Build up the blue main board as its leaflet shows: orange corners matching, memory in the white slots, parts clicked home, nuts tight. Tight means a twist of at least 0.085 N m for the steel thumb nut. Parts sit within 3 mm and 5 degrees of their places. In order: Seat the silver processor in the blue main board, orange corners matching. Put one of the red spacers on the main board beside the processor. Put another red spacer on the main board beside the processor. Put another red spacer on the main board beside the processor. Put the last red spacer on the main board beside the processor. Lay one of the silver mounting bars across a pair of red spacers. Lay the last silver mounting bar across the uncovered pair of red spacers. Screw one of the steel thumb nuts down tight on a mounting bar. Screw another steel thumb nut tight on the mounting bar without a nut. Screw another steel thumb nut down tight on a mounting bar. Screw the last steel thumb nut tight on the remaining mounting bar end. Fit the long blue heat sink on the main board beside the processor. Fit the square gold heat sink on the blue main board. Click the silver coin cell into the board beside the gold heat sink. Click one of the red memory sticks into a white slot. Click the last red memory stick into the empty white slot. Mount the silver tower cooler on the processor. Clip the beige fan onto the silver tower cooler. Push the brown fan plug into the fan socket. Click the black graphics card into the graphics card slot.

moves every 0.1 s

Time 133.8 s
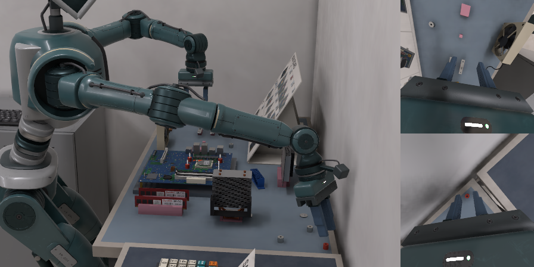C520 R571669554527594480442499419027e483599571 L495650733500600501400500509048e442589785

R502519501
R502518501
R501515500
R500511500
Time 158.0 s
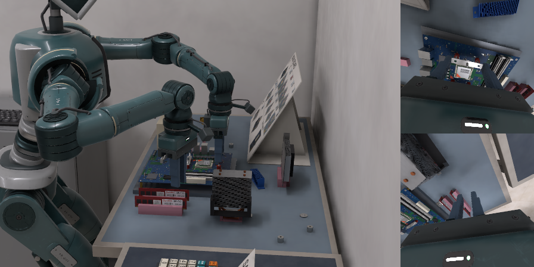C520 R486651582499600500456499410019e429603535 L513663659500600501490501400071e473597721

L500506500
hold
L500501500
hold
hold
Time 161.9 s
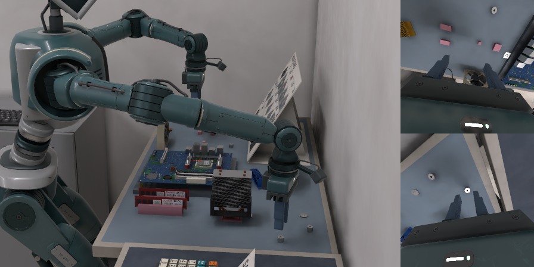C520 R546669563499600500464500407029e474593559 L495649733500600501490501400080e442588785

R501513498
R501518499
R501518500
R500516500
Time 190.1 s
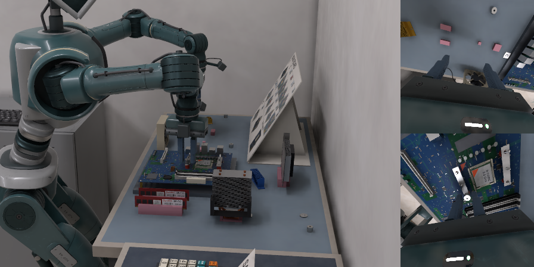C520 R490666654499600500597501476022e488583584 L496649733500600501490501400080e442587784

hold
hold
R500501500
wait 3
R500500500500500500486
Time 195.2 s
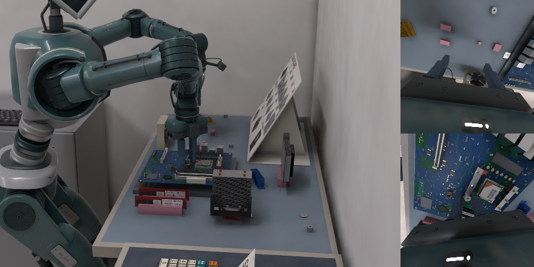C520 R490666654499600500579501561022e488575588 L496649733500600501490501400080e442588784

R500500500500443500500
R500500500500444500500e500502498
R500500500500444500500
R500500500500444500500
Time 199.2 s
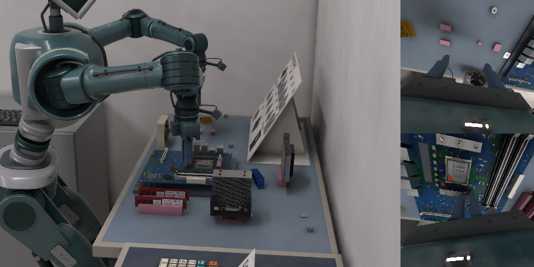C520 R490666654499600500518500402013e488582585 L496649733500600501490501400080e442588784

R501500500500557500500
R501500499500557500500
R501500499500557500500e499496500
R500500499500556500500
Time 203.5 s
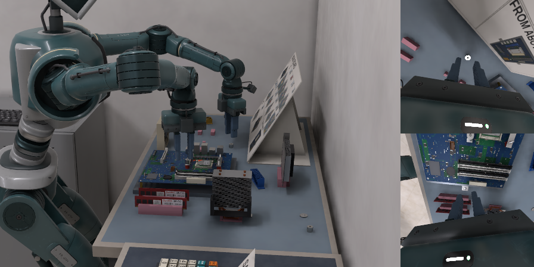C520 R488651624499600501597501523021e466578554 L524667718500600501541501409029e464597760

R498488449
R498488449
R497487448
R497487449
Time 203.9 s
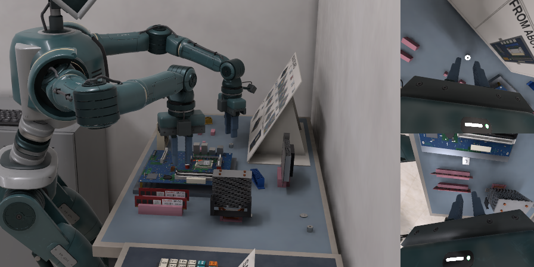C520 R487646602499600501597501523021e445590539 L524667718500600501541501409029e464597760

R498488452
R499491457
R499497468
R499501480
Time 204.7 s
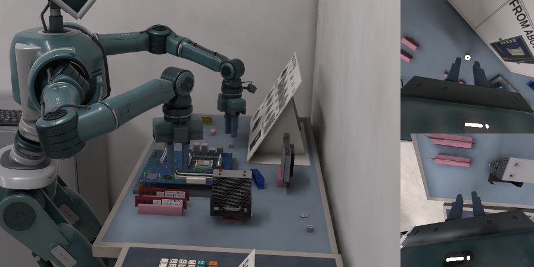C520 R486643582499600500597501523021e430602535 L524667718500600501541501409029e464597760

L501514499
L500518499
L500518499
L500515500
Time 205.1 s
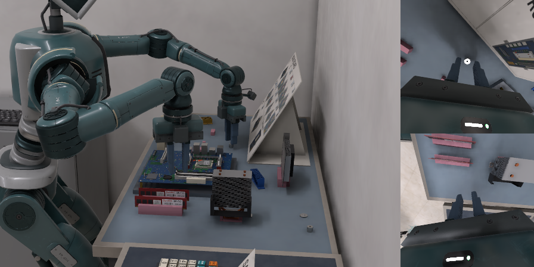C520 R486643582499600500597501523021e431602535 L524674718499600501541501409029e464601759

L500510500
L500505500
L500502500
hold
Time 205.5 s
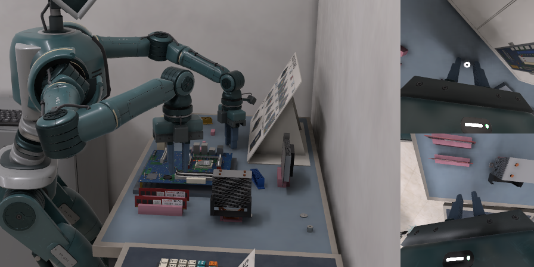C520 R486643582499600500597501523021e431602535 L524676718500600501541501409029e465602758

hold
L500499500500500500471
hold
hold
hold
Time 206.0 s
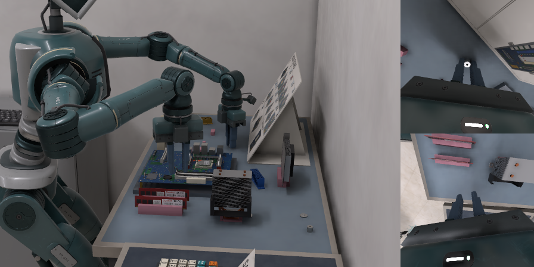C520 R486643582499600500597501523021e431602535 L524676718500600501541501409013e465602758

hold
hold
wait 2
L500492499500499500500
L499483494500496500500
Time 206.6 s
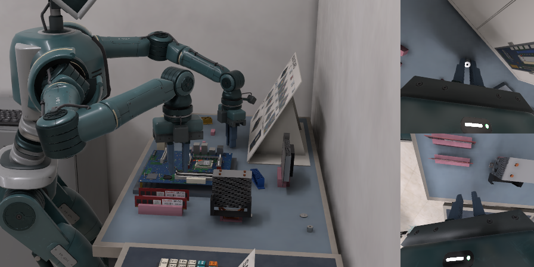C520 R486643582499600500597501523021e431602535 L524675718500600501542501409013e465601758

L496476481500488500500
L493474468500479500500
L492473459500473500500e508482481
L490475454499470501500
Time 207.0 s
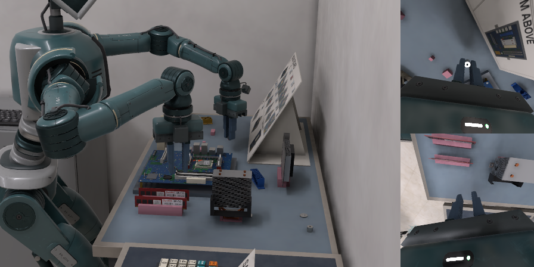C520 R486643582499600500597501523021e431602535 L522664706500600501565501424013e467595754

L489478451499468501500
L489483450500466500500
L489488448500465500500
L489494448500466500500e507493464
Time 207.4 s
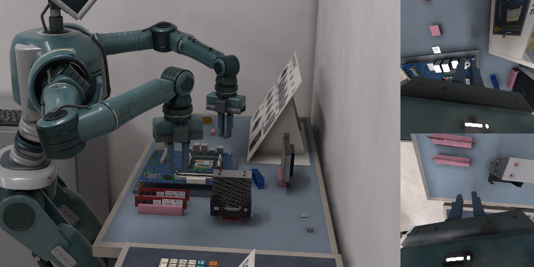C520 R486643582499600500597501523021e431602535 L518657685499600501593501463013e470591742

L489500450499467500500
L491505456500470500500
L494509471500480500500
L497511484500489500500
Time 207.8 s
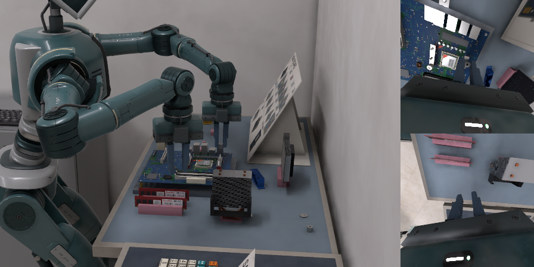C520 R486643582499600500597501523021e431602535 L514658667499600501600501503013e472592727

L499508495
hold
hold
hold
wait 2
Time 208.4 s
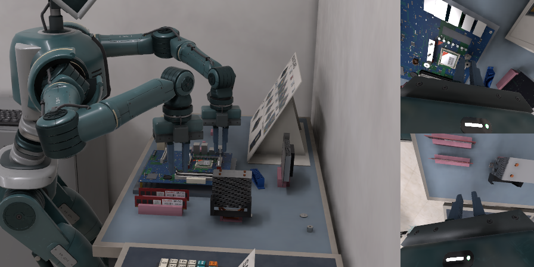C520 R486643582499600500597501523021e431602535 L514660666499600501600501507013e473593726

L500502501500499499500
L501505502
L501507501
L500506500
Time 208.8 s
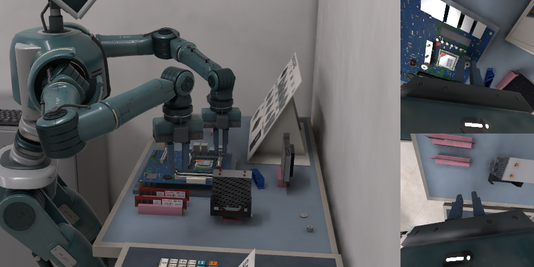C520 R486643582499600500597501523021e431602535 L514662666500600501600500508013e473594727

hold
L499501500
hold
hold
L500503500
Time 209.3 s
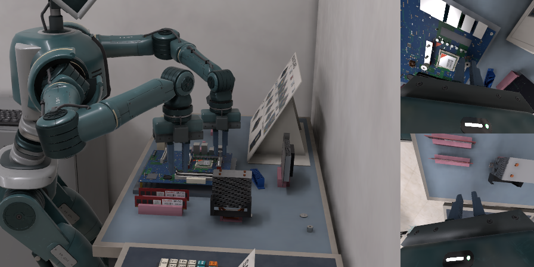C520 R486643582499600500597501523021e431602535 L514663666500600501600500508013e473594727

L500506500500504500500
L500505500500523500500
L500501500500543500500e501501498
L500501500500553500500
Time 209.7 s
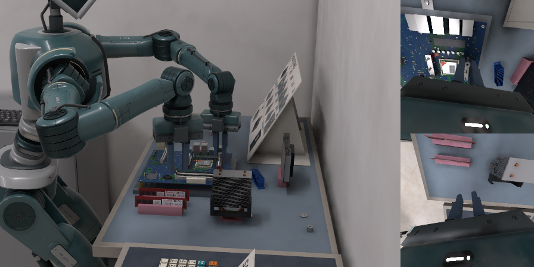C520 R486643582499600500597501523021e431602535 L514664666500600501594500466013e473595727

L500501500500554500500
L500501500500555500500e500504501
L500501500500555500500
L500501500500555500500
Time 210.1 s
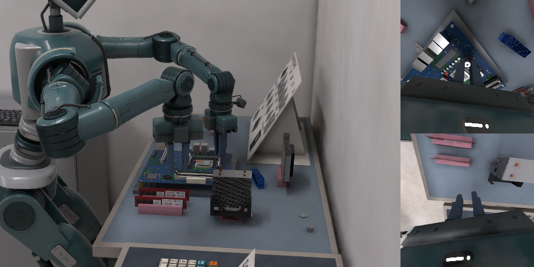C520 R486643582499600500597501523021e431602535 L514664666500600501541501409013e473597727

L500501500500554500500e500502500
L500501500500555500500
L500501500500556500500
L500501499500556500500e501502499
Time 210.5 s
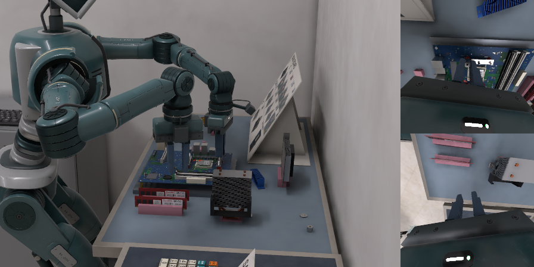C520 R486643582499600500597501523021e431602535 L514664666500600501462501408013e473598728

L500501499500554500500
L500501499500554500500
L500501499500554500500e500502500
L500501499500555500500
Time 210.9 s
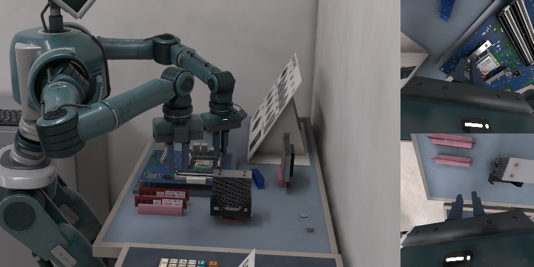C520 R486643582499600500597501523021e431602535 L514664666500600501407500463013e473599728

L500501499500555500500e500499500
L500501499500554500500
L500501500500555500500
L500501500500555500504
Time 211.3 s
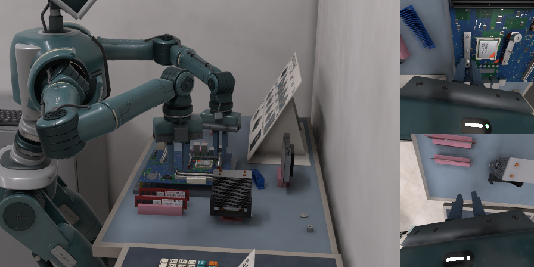C520 R486643582499600500597501523021e431602535 L514664666500600501409499541012e473599727

L500501500500555500500e500499501
L500501500500555500500
L500501500500554500500
L500501500500555500500
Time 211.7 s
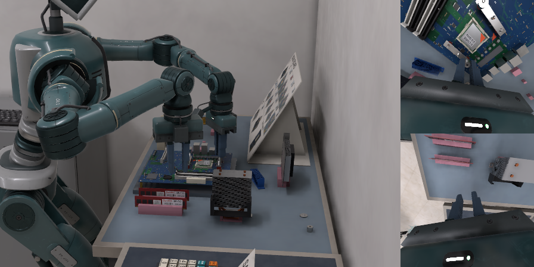C520 R486643582499600500597501523021e431603535 L514664666500600501467499594012e473600728

L500501500500555500500e500500500
L500501500500555500500
L500501500500555500500
L500501500500555500500
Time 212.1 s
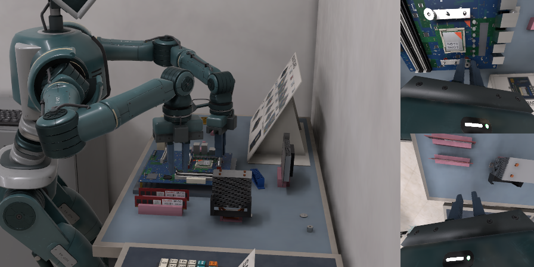C520 R486643582499600500597501523021e431602535 L514664666500600501546499589012e473600728

L500501500500551500500e501500498
Re500501500 L500501500500533500500
hold
hold
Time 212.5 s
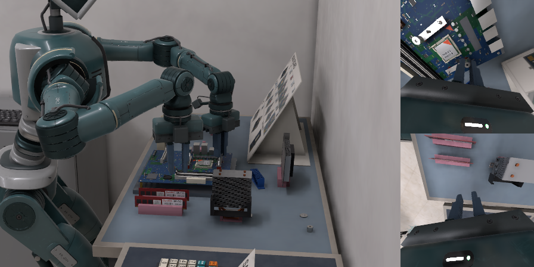C520 R486643582499600500597501523021e431602535 L514664666500600501576499565012e473600728

hold
L500501499500500501510
hold
L500501500
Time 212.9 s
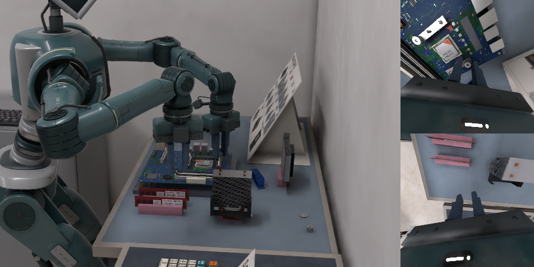C520 R486643582499600500597501523021e431602535 L514665666499600501577500564022e473601727

L500500501
L500500501500496499500
L500500500500477499500
L500500500500456500500e500496500
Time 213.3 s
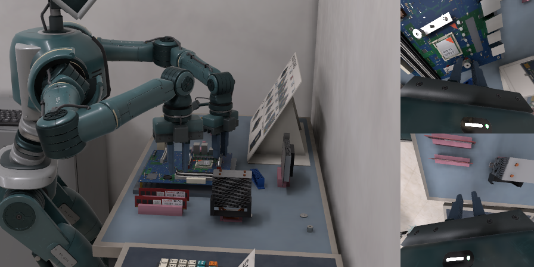C520 R486643582499600500597501523021e431602535 L514665666500600501560499580022e473601728

L500500500500445500500
L500499500500443500500
L500500500500443500500e500499500
L500500500500443500500
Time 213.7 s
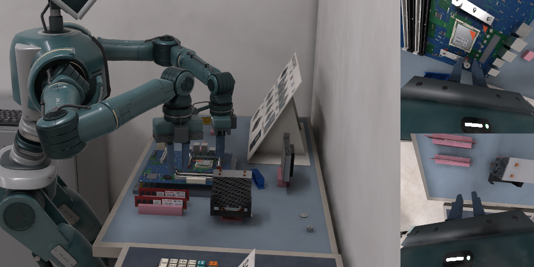C520 R486643582499600500597501523021e431602535 L514665666500600501482499598022e473600728

L500499500500444500500
L500499500500443500500e500498500
L500500500500443500500
L500500500500444500500e500496500
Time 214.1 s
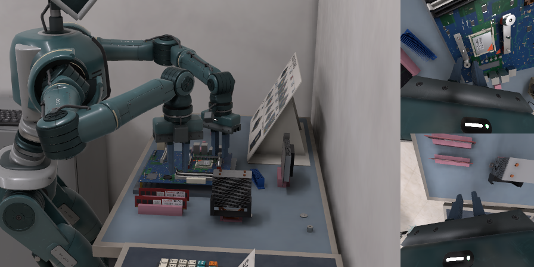C520 R486643582499600500597501523021e431603535 L514665666500600501415500552022e473599728

L500501500500444500500
L500500500500445500500
L500500499500444500500e500498499
L500500500500443500500
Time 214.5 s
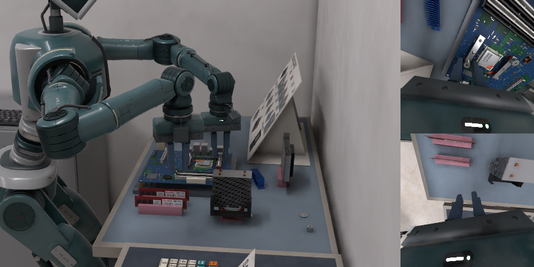C520 R486643582499600500597501523021e431602535 L514665666500600501404501472022e473599727

L500500500500443500500
L500500500500444500500e501499500
L500500500499445500500
L500500500499444500500e501497500
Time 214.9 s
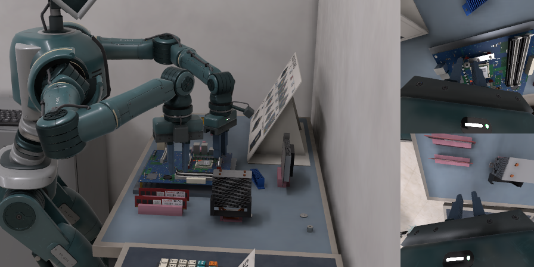C520 R486643582499600500597501523021e431602535 L514665666500600501455501411022e473598727

L500500500500443500500
Re501499500 L500500500500443500500e500496498
L500501500500444500500
L500500500500444500500
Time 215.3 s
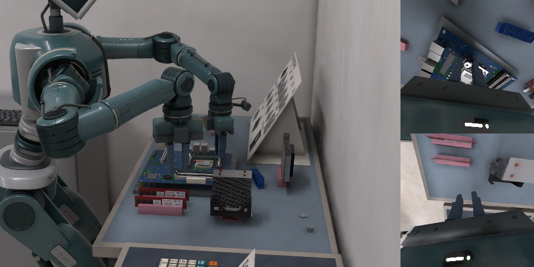C520 R486643582499600500597501523021e431602535 L514665666500600501536501407022e473597727

L500499500500443500500e500497499
L500500500500443500500
L500500500500444500500e500494498
L500500500500444500500
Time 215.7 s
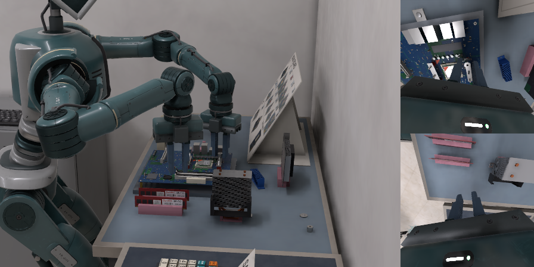C520 R486643582499600500597501523021e431602535 L514665666500600501593501464022e473596727

L500499500500444500500
L500500500500447500500
L500500500500466500500
L500500500
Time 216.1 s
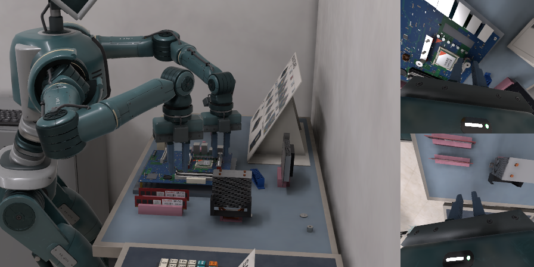C520 R486643582499600500597501523021e431602535 L514665666499600501597500524022e473595726

hold
hold
L500500500500500500486
hold
hold
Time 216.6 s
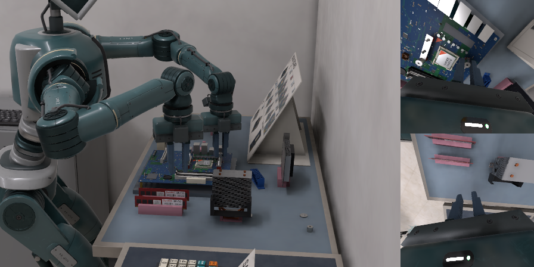C520 R486643582499600500597501523021e431602535 L514665666500600501597500524014e473595727

hold
L500500500500504500500
L500500500500523500495e500497499
L500500500500544500500
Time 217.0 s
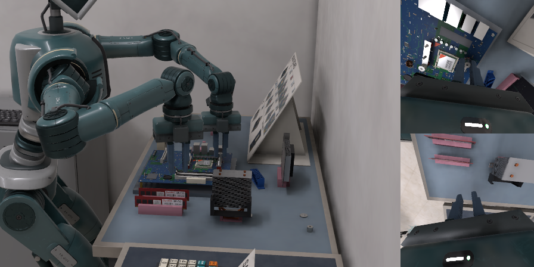C520 R486643582499600500597501523021e431602535 L514665666500600501600500501013e473595726

L500500500500554500500
L500500500500555500500
L500500500500556500500e500503501
L500500500500556500500
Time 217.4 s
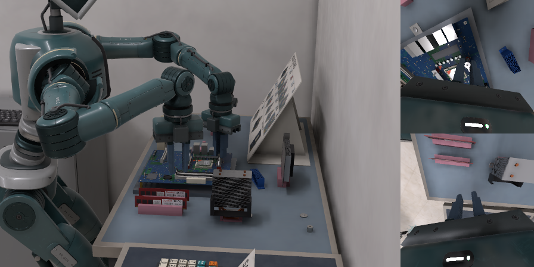C520 R486643582499600500597501523021e431602535 L514665666500600501569501427013e473596727

L500500500500556500500e500502501
Re500503501 L500500500500556500500
L500500500500556500500
L500500500500556500500e500501500
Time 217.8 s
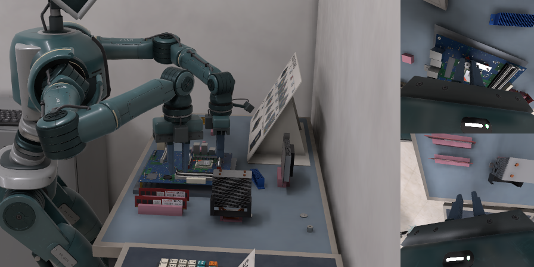C520 R486643582499600500597501523021e431603535 L514665666500600501493501400013e473598727

L500500500500556500500
L500500500500556500500
L500500500500556500500e501501500
L500500500500556500500
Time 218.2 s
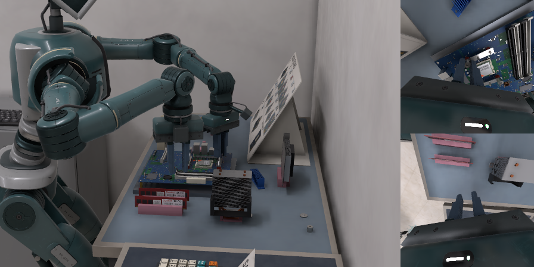C520 R486643582499600500597501523021e431602535 L514665666500600501422500438013e473598728

L500500500500556500500
L500500500500557500500e501500499
L500500500500557500500
L500500500500557500500
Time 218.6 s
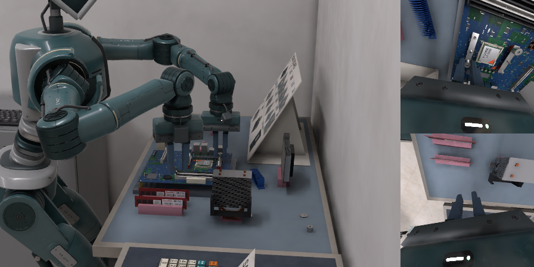C520 R486643582499600500597501523021e431603535 L514665666500600501401500516013e473599728

L500500500500556500500
L500500500500556500500e500500500
L500500500500557500500
L499500500500556500500
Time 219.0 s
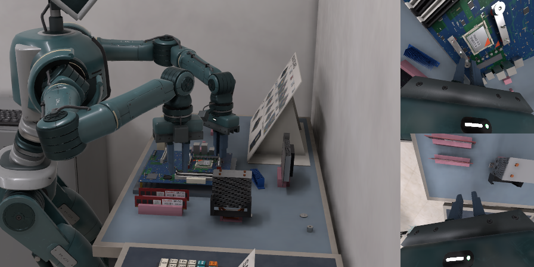C520 R486643582499600500597501523021e431603535 L514665666500600501445499584013e473600728

L499500500500556500500e500500500
L499500500500557500500
L499500500500557500500
L499500500500556500500e500500500
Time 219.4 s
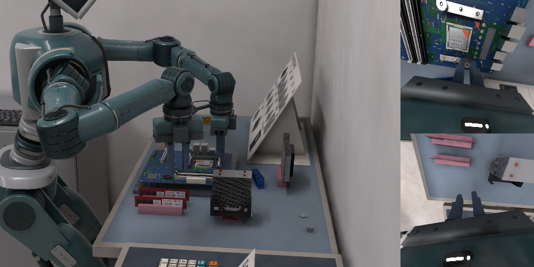C520 R486643582499600500597501523021e431602535 L514665666500600501525499597013e473600728

R500500500 L499500500500557500500
L499500500500552500500
L499500500500533500500
L499500500500513500500
